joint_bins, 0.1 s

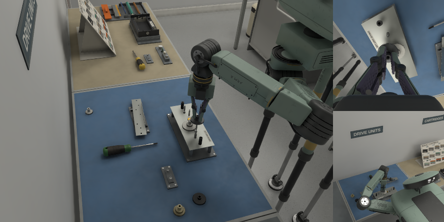R joints -72 104 67 126 65 99 56, 572 34 138, 0 0 -100, 90 -43 0, 9. Torso joints 590. Base. Camera 908 737 814, -22 -72 -66, -96 28 2

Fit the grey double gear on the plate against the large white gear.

128 127 129 129 129 127 128 14 128 128 128 128
